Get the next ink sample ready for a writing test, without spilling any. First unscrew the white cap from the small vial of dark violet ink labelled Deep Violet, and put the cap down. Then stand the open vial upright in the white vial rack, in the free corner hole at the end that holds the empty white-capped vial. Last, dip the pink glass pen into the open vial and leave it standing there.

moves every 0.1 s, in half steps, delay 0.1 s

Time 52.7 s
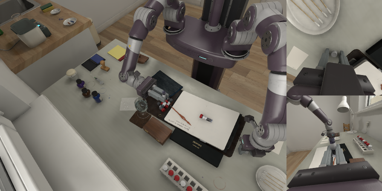C555 R504653346578504438438499422015e487605424 L582694299500600500401500510035e588588347

L488462510496508502500
L475446521492516506500
L455434537484530508500
L438428552480540511500
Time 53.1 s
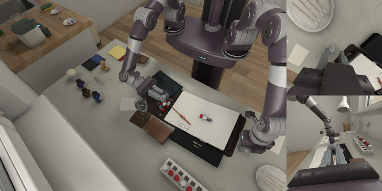C555 R504653346578504438438499422015e487605424 L580687301498600497401498516035e587582352

L428424558478544513500
L426424560478546515500
L428424560478548515500
L426424560478548515500
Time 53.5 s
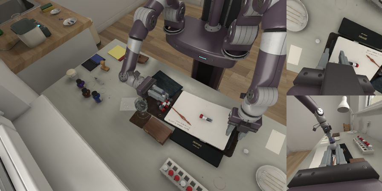C555 R504653347578503438438499421015e487605424 L565672312487598483411496546035e585567369

L424424560478548515500
L424426562478548517500
L420432562479546519500
L414442565479542523500
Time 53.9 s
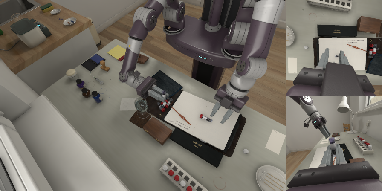C555 R504653347578503438438499421015e487605424 L550657325469592475433498574035e586559388

L406458569481538531500
L402468573485536536500
L398474573485536538500e496496512
L400478569485532536500e488498500
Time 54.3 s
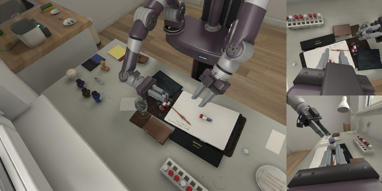C555 R504653347578503438438499422015e487605424 L530647339445579474456499590035e588558400

L410482557487528532500e482508495
L423488540491522524500e478510487
L443494520494512514500e475510481
L462498503498504508500e477502481
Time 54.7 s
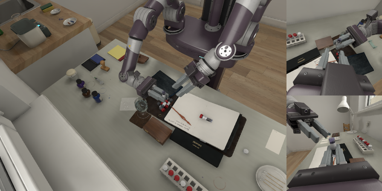C555 R504653347578504438438499422015e487605424 L511644351425563480475500597035e585559400

L480500499
L490498500
L496496502
hold
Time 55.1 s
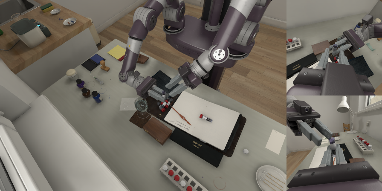C555 R504653347578503438438499422015e487604423 L506644351422560481476500597035e582559397

L500498500
hold
hold
hold
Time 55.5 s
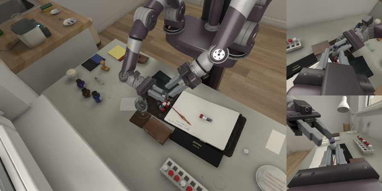C555 R504653347578504438438499422015e487604423 L505644351422560481477500597035e582559397

L496498502
L492500500
L484502498
L480502497
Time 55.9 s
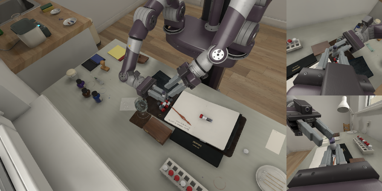C555 R504653347578504438438499422015e487604423 L504644350422560481477500597035e581559397

L478502497
L480500497
L486500498
L492500500
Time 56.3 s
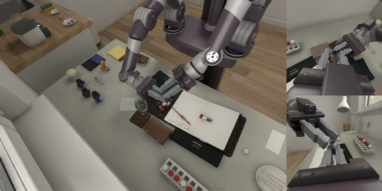C555 R504653347578504438438499422015e487604423 L500645349422560481476500597035e578560395

hold
hold
hold
hold
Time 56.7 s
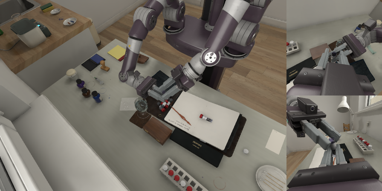C555 R504653347578504438438499422015e487604423 L498645349422560481477500597035e578561394

L500498502500500500493
hold
hold
L502498502500500500493
hold
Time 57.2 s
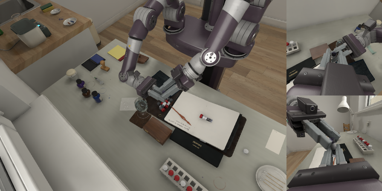C555 R504653347578503438438499422015e487604423 L498645349422560481477500597028e578561394

L502498500500500500493
hold
L500498502500500500494
hold
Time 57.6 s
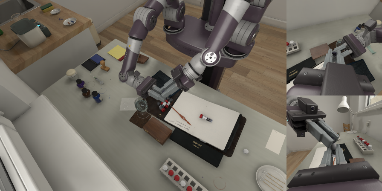C555 R504653347578503438438498422015e487604423 L499645349422560481476500597016e578561394

L500498502498500500494
hold
hold
hold
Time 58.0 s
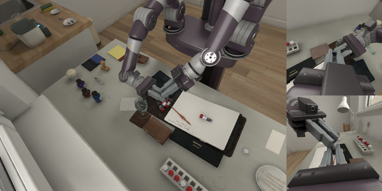C555 R504653347578503438438498422015e487605423 L498645349422560481476500597015e578561394

R502498502502500500531
hold
hold
L502498502500500500500
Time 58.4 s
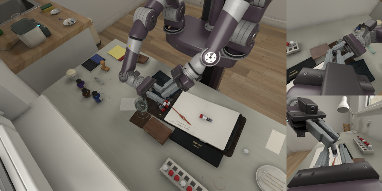C555 R504653347578503438438499422046e487604423 L498645349422560481477500597015e578561394

hold
hold
hold
hold
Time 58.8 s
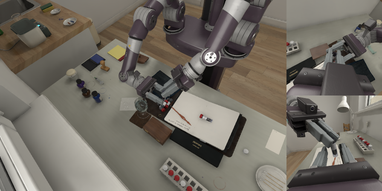C555 R504653347578504438438499422046e487604423 L498645349422560481477500597015e578561394

R500498502
R492498508
R483498519
R467496535500502500500 L500498500
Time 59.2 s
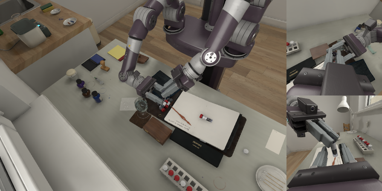C555 R504653347578504438438499422046e487604424 L499645349422560481477500597015e578561394

R458494553500506502500 L500498498
R454494575502514504500 L502500486
R459492593504520504500 L505502470500498500500
R465490605506526504500 L508510448500492500500
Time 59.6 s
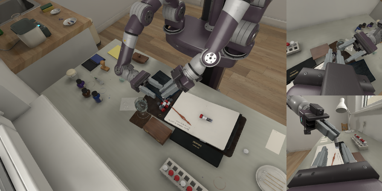C555 R495653358575505434434498425046e483600431 L498645348422560481477500597015e577561393

R469488611508528504500 L514520430500486500500
R471488615508528506500 L519530415500480500500
R473490613508528506500 L523536405498474500500e483530453
R475492605508526504500 L525538401498472500500e482534451
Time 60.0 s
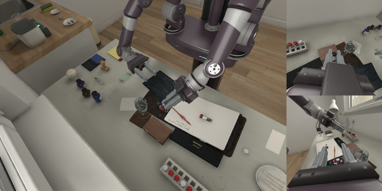C555 R488651381559511420419499441046e485588449 L501649334424561476469499595015e574565385

R477494593506524504500 L525540401500472498500e485538452
R484494567504516504500 L525540401500472498500e489540454
R491494540504508502500 L525538403498472498500e487542452
R497498520 L519536409498474500500
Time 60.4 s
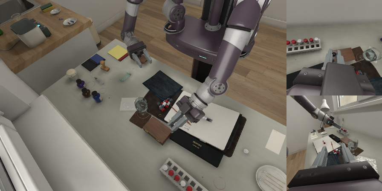C555 R482649400543516411410499457046e489581463 L505658313431561462452499588015e571572374

R500498508500500500500 L512536418498478500500
L498532436498484500500
R502498502500500500500 L485528452498490500500
L475522467
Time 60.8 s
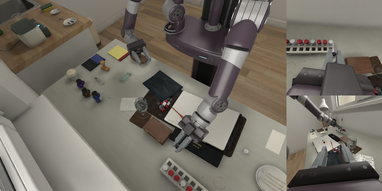C555 R482649402541517411409499458046e490580465 L507666295437561452439500580015e568582365

L475518475
L480514485
L488510490
L494504496
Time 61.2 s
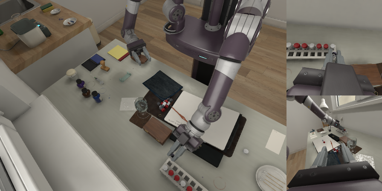C555 R482649402541517411409499458046e490580465 L502671289438561451438500578015e564588360

L496500498
hold
hold
hold
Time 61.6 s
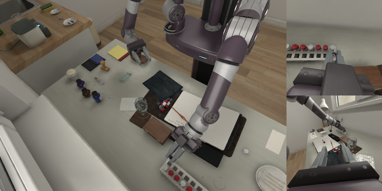C555 R482649402541517411409499458046e490580465 L500672288438561451438500578015e563589360

hold
hold
L500500498496500504500
L498502494490500512500
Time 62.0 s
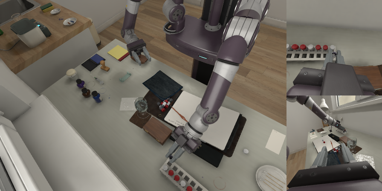C555 R482649402541517411409499458046e490580465 L500672288438561451438500578015e563589360

L498502492487500518500
L500502494487500518500
L500504496486500516500
L500504498488500512500
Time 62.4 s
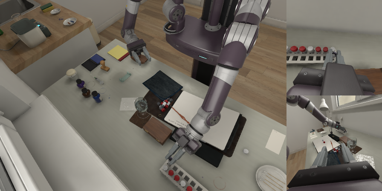C555 R482649402541517411409499458046e490580465 L500672287432550446438500578015e565595360

L500504500
L502504504
L504506506
L500498500500500500500
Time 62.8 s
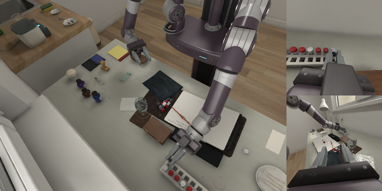C555 R482649402541517411409499458046e490580465 L500673286429543444438501578015e565599360

hold
L500498500
hold
hold
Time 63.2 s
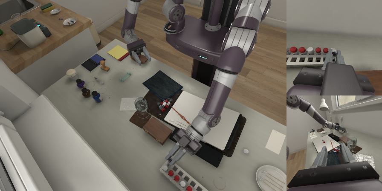C555 R482649402541517411409499458046e490580465 L500673286429543443438501578015e565599360

hold
hold
L502498502
L506498506502500500500
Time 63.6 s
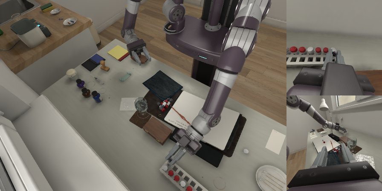C555 R482649402541517411409499458046e490580465 L500673286429543444438501578015e565599360

L508498508
L506500506
L502502502504500494500
L498502498510500488500
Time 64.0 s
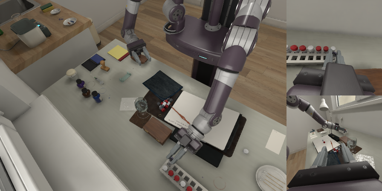C555 R482649402541517411409499458046e490580465 L501674287430543444438500578015e566598360

L496502496514500484500
L496504496514498484500
L496504496512498486500
L496506498510500488500
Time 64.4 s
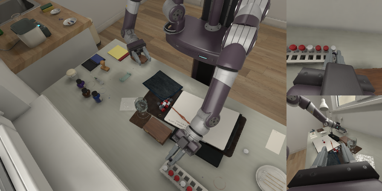C555 R482649402541517411409499458046e490580465 L500675286435555448438500578015e564595359

L498508498506500492500
L500510498502500496500
L502510500
L502508502
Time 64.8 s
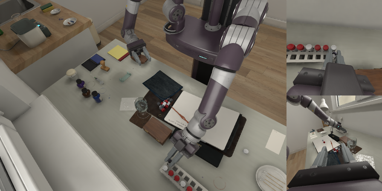C555 R482649402541517411409499458046e490580465 L499677286438562451437500578015e562595357

L502510502500500500500
L500510502
L500498502
hold
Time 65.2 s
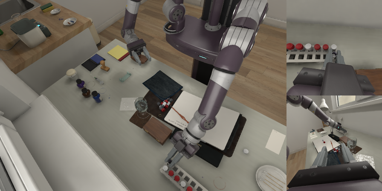C555 R482649402541517411409499458046e490580465 L499678286438561450438500578015e562596357

hold
hold
hold
hold
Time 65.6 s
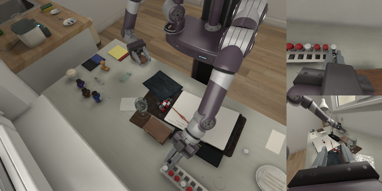C555 R482649402541517411409499458046e490580465 L499678286439562451437500578015e562596357

hold
L502500500
L502502500
L500506502
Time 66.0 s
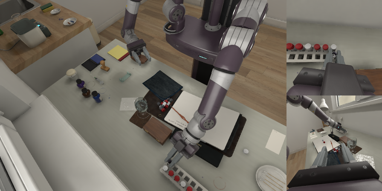C555 R482649402541517411409499458046e490580465 L499679286439562451438500578015e562596357

L500508502
L502510502
L502510502
L502508502
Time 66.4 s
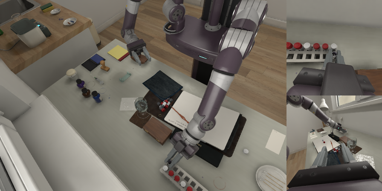C555 R482649402541517411409499458046e490580465 L499681286439562451438500578015e561597357

hold
L500498502
hold
hold
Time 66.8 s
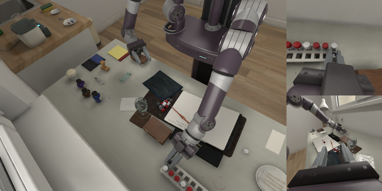C555 R482649402541517411409499458046e490580465 L499681286439561451437500578015e561598357

hold
hold
L502498500
L502498500500500500510
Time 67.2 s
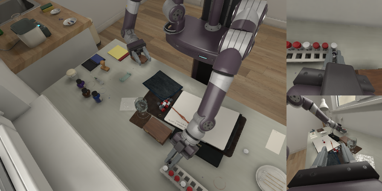C555 R482649402541517411409499458046e490580465 L499681286439562451437500578015e561598357

hold
hold
hold
hold
